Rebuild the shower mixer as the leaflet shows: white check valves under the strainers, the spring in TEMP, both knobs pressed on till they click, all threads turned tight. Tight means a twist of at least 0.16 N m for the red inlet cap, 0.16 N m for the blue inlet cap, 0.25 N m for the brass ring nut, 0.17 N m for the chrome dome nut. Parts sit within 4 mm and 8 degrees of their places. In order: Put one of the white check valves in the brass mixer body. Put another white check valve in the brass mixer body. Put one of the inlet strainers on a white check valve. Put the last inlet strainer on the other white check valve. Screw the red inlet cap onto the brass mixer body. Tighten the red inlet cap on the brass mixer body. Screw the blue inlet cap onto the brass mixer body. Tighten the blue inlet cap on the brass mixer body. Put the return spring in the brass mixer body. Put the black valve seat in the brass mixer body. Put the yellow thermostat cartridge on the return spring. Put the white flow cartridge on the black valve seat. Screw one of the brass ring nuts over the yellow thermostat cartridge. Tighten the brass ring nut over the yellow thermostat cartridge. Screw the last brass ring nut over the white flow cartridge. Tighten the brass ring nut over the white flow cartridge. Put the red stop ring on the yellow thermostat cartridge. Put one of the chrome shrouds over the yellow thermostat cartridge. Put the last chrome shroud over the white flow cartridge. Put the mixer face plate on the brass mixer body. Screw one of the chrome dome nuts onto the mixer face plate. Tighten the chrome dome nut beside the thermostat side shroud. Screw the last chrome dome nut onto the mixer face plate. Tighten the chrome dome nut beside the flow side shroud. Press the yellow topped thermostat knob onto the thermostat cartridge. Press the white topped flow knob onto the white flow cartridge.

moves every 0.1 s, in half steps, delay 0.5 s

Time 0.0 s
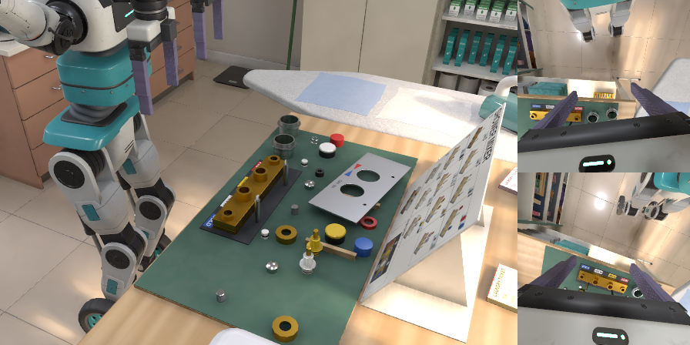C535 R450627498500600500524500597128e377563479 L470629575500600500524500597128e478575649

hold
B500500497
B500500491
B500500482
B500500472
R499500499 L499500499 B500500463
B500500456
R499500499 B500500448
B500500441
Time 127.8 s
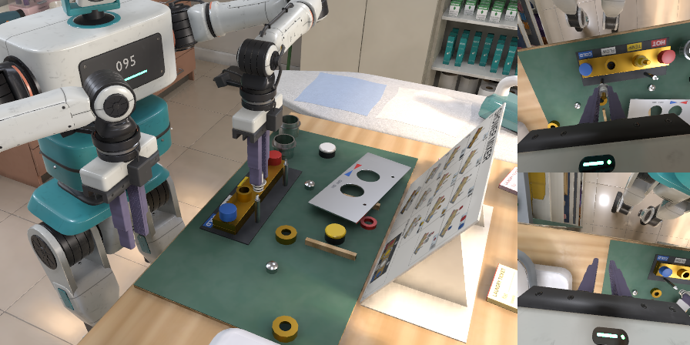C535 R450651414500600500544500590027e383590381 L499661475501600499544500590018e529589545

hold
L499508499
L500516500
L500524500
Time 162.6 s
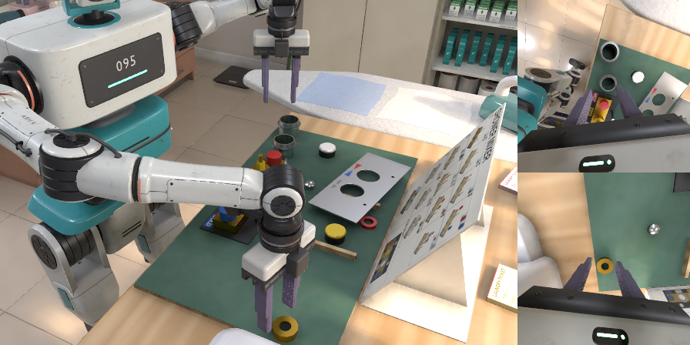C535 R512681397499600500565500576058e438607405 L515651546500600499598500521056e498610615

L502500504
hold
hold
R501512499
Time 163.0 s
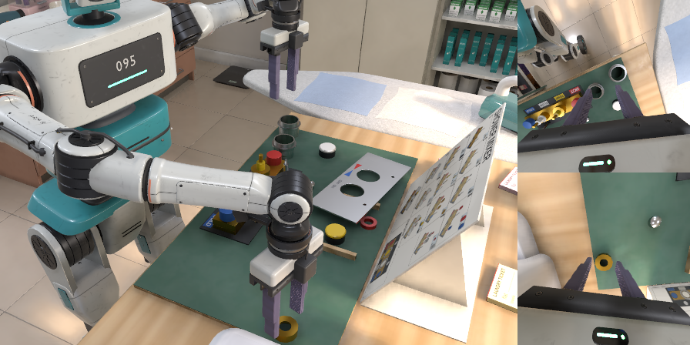C535 R513682396500600500565500576058e439608406 L517651554500600500552500586056e493615618

R504522498
R503528500
R501526499
R501516499
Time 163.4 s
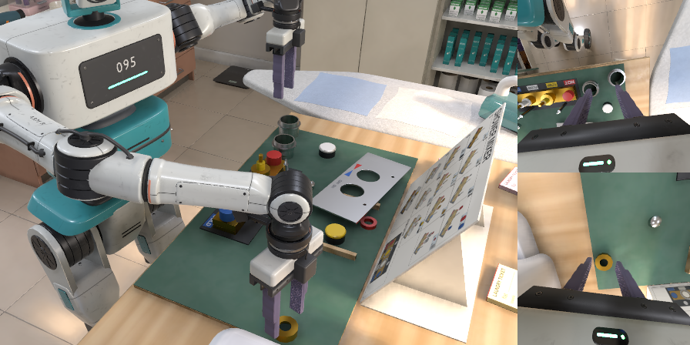C535 R514682396500600500565500576058e439608406 L517651555500600500543500590056e492615618

hold
hold
hold
R500500500500500500460
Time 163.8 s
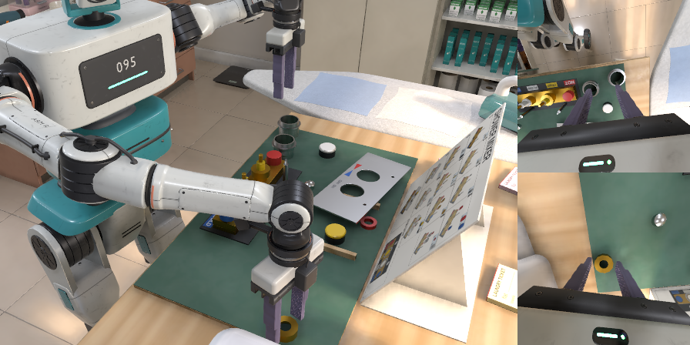C535 R514687396500600500565500576058e440611407 L517651555500600500544500590056e492615618

R500500500500500500460
R500500500500500500460
hold
R500500500500500500460
R500500500500500500490
R500500500500500500490
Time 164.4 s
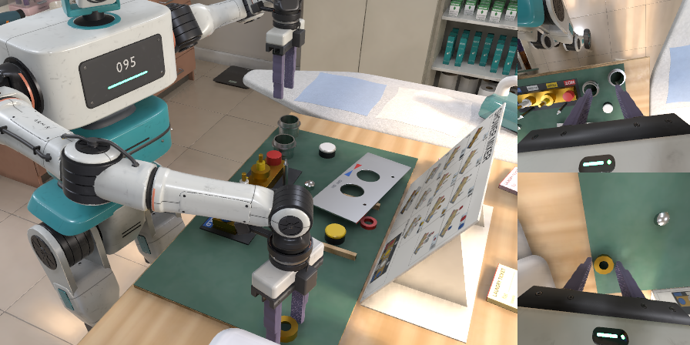C535 R514688396500600500565500576058e441611408 L517651555500600500544500590056e492615618

R500500500500500500490
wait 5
R495478517500484500500
R491456540500466500500
R483446570500460500500
R477450595500460500500e480458480
R475454606501460501500e491460492
R474458611501460501500
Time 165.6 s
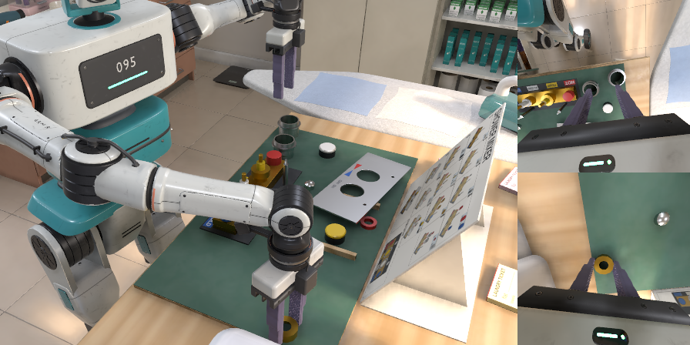C535 R514688396500600500564500577044e440610407 L517651555500600500544500590056e492615618

R474462613501460501500
R472464612501460501500
R474466613501460501500
R474470613501460501500
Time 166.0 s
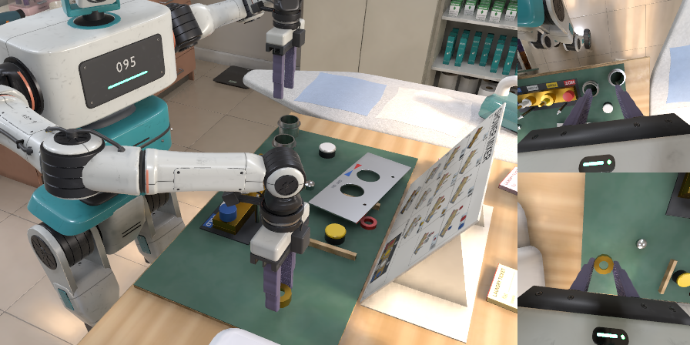C535 R510677413501600499538501593044e436601402 L517651555500600500544500590056e492614619

R475474615501460501500
R474478616501460501500
R474478613501460501500
R475478609501460501500
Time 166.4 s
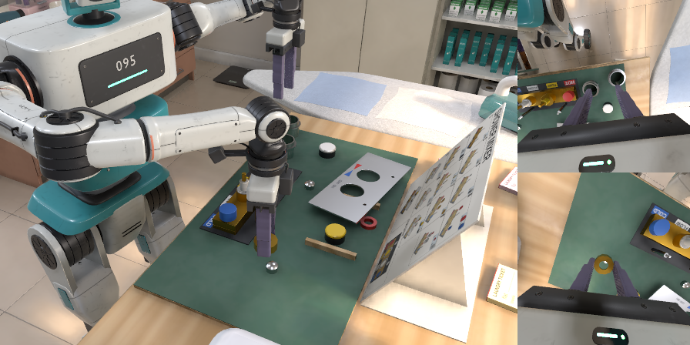C535 R504668438501600499508501600044e437596405 L517651555500600500544500590056e492614619

R477488598500460500500
R482500578500462500500
R491502543503478500500
R496500513503494500500
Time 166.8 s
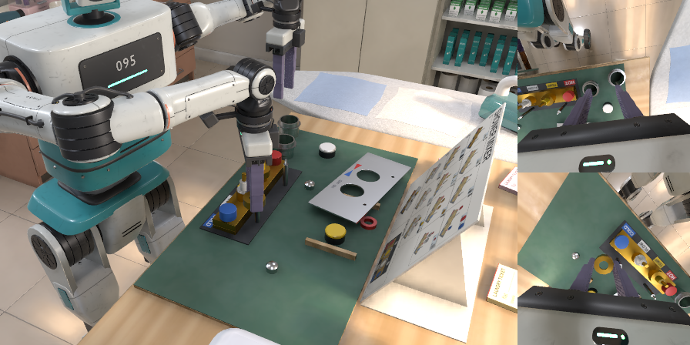C535 R498663463500600500477500597044e444593414 L517651555500600500544500590056e492614619

hold
hold
R500508500
R500516500499500501500
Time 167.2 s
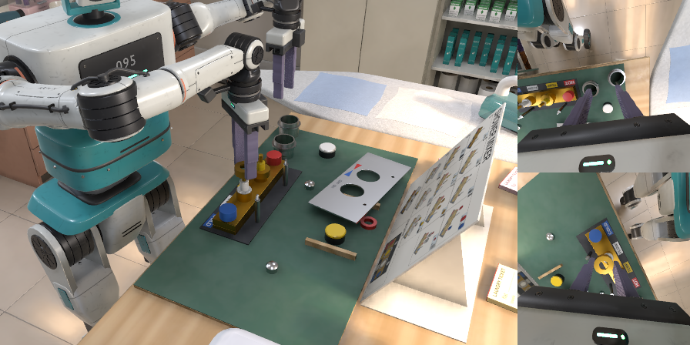C535 R494661482500600499451501587044e448593423 L517651555500600500544500590056e492614619

R501526499
R501532499
R500534500
R500536500
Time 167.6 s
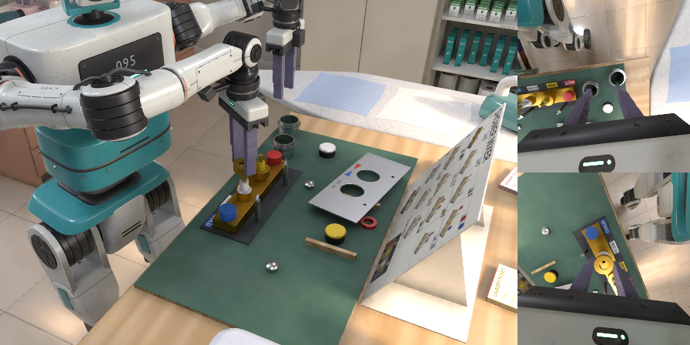C535 R494661483500600500450500587044e448593422 L517651555500600500544500590056e492614619

R500534500e500512497
R499534499e500512497
R500526500e501508501
R500516500
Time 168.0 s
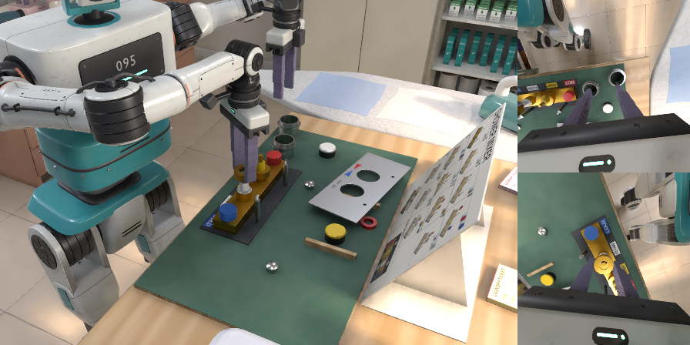C535 R494667482500600500450500587044e449596423 L517651555500600500544500590056e492614619

hold
R500510500
hold
hold
